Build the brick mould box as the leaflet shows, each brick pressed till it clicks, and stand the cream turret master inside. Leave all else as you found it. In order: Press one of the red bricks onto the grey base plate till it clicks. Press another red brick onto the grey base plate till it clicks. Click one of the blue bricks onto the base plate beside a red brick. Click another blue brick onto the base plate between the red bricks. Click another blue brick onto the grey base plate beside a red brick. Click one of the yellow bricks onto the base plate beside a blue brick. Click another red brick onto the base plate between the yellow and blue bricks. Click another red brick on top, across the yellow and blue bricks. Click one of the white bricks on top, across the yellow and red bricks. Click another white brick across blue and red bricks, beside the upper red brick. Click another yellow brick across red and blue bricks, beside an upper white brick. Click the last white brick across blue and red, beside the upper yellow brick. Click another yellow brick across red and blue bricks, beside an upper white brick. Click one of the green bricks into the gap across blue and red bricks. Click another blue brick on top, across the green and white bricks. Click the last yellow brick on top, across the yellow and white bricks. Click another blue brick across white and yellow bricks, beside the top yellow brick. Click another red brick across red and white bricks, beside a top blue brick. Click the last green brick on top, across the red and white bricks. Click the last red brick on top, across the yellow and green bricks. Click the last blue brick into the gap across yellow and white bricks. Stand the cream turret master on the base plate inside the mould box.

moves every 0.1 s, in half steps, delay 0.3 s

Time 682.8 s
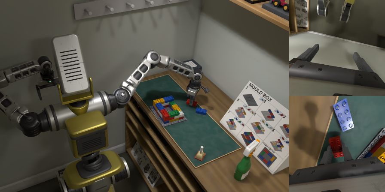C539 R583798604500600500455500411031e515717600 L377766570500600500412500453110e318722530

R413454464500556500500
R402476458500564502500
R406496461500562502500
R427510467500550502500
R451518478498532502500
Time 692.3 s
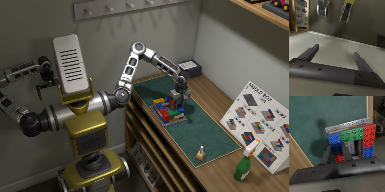C539 R559790580500600500409500459031e497709605 L377766570500600500412500453110e318722530

R496532499
R496522499
R498510500498500502500
R500502500
R500502500498500500500
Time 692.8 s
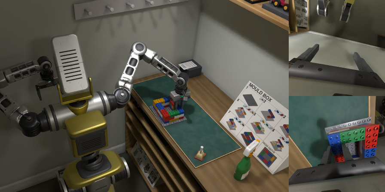C539 R559792580501600501409501459031e497709605 L377766569500600500412500453110e318722530

hold
hold
hold
R500500500498500500510
R500500500498500500509
hold
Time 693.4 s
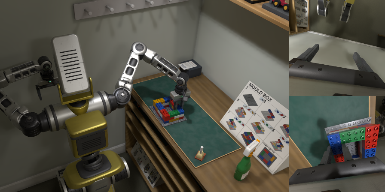C539 R559792580500600500409501459031e497709605 L377766570500600500412500453110e318722530

R500500500500500500500
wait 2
R500494500
R500482500
R500464498
R504444493
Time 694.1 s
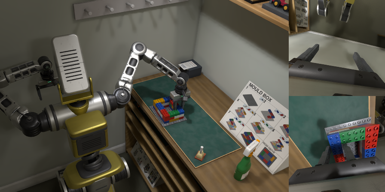C539 R559792580500600500409500459040e497709605 L377766570500600500412500453110e318722530

R510440471496504499500e498480489
R515454444492510498500
R523474415491514496500
R532490390489516496500
R537498375485520495500
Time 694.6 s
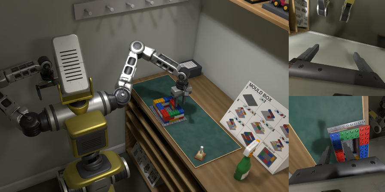C539 R560780576501600498408500461040e496706603 L377766570500600500412500453110e318722530

R538502369483520495500
R538500369482520496500
R538500369484520497500
R538500369484520497500
R538500369482520496500
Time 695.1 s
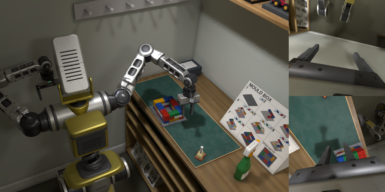C539 R569778545504599485403500477040e515711597 L377766570500600500412500453110e318722530

R537506375484520497500
R532514388486518499500
R525520413488514500500
R518522442490510498500
R511516467
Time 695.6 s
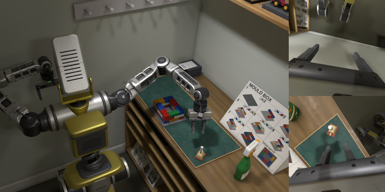C539 R579779511501596471400500495040e536727582 L377766570500600500412500453110e318722530

R505508487
hold
hold
hold
R498514502
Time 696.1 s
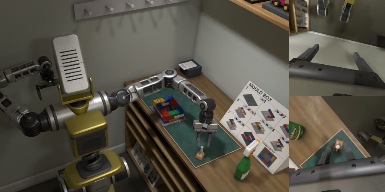C539 R582783499500594466400500501040e541735577 L377766570500600500412500453110e318722530

R498528500
R498534500
R498530500
R498522500
R500514500
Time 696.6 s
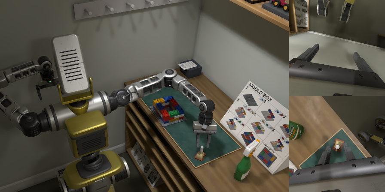C539 R582786499500594466400500501040e541734577 L377766570500600500412500453110e318722530

hold
hold
hold
R500500500500500500470
hold
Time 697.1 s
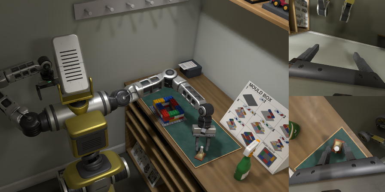C539 R582791500500594466400500501040e541734577 L377766570500600500412500453110e318722530

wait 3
R500500500500500500496
R500496500
R500488500
R500474500
R500460502
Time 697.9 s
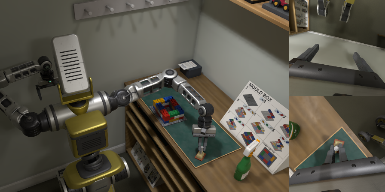C539 R582790500500594466400500501013e541734577 L377766570500600500412500453110e318722530

R493446513500496500500
R485436534500490500500
R474434560500480500500
R460438586500470500500
R452448607500464500500
